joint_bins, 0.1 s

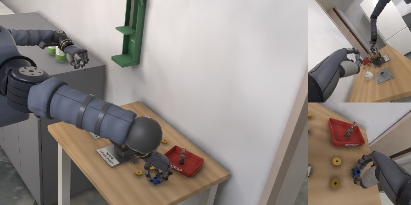R joints 81 61 -123 112 25 -62 112, 483 -341 26, 0 0 -100, 86 -51 0, 29, tips 15 25 125, 24 69 125, 6 69 125, -10 40 66, -21 39 59. L joints 40 57 -45 83 142 -72 -88, 501 222 200, 3 -64 -77, -3 77 -64, 0, tips 32 -78 95, 29 -109 121, 6 -40 64, -10 -38 59, -22 -37 55. Torso joints 793. Camera -302 -1082 958, 61 62 -50, 76 -64 12

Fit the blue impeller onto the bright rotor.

128 128 128 128 128 128 128 74 128 130 128 128 126 128 128 126 128 128 128 128 128 128 128 128 128 128 128 128 128 128 0 128 128 128 128 128 128 128 128 128 128 128 128 128 128 128 128
